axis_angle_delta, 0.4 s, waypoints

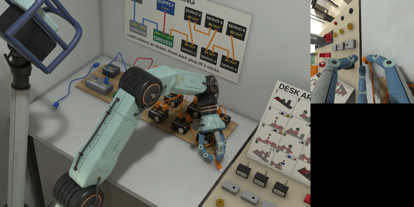R 420 -249 47, -47 -54 -69, 46 52 -72, 25, tips 0 -20 147, 18 10 147, -17 11 147. Base. Camera -607 -607 1152, 66 40 -64, 56 -83 5

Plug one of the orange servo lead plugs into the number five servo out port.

position: 0.1 -0.7 0.0; rotation: -0.17 0.18 0.97 15.1; gripper: 2.5; thumb: 0.0 0.0 0.1; index: 0.0 0.0 0.0; middle: 0.0 0.0 0.0
